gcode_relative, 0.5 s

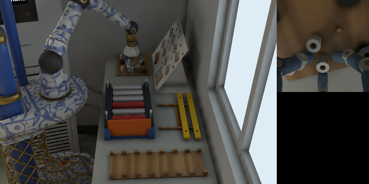R 543 90 34, 0 1 -100, 22 -97 -1, 34, tips 0 -24 146, 22 13 146, -22 13 146. Base. Camera -302 -1437 1071, 41 71 -57, 87 -50 0

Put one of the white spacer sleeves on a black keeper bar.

G91 G1 X0.0 Y0.0 Z0.0 A0.0 B0.0 C0.0 S18.8
M100 (thumb) 0.0 8.5 -0.4
M100 (index) -6.6 -4.2 0.1
M100 (middle) 10.3 -6.7 0.3
